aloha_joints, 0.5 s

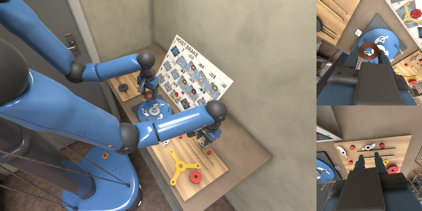R joints 14 20 79 0 -99 -20, 545 -334 81, 0 0 -100, 9 -100 0, 32. L joints -30 13 94 0 -107 60, 459 2 107, 0 1 -100, 51 -86 0, 59. Torso joints 803. Base. Camera 210 -524 790, 30 52 -80, 86 -51 -1
[-0.516, 0.235, 1.635, -0.006, -1.871, 1.044, 0.62, 0.247, 0.354, 1.380, -0.004, -1.735, -0.341, 0.34, 0.803, 0.000, 0.000, 0.000]

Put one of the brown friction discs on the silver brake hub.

[-0.621, 0.304, 1.521, 0.000, -1.823, 1.151, 0.53, 0.247, 0.354, 1.380, -0.004, -1.735, -0.341, 0.35, 0.803, 0.000, 0.000, 0.000]
